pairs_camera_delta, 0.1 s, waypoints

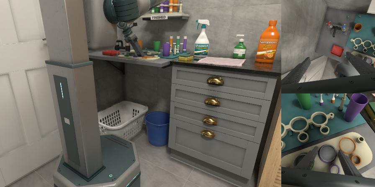R -2 -306 1371, 49 72 49, 41 31 -86, 72. L -231 -771 1395, -20 81 55, 96 28 -7, 128. Base. Camera 1093, -1 -94 -35

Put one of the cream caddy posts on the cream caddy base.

R: position x=-1 y=-14 z=-5 rotation rx=+0.1 ry=+0.0 rz=+0.1 | base forward=+1 left=-1 turn_left=+0.0
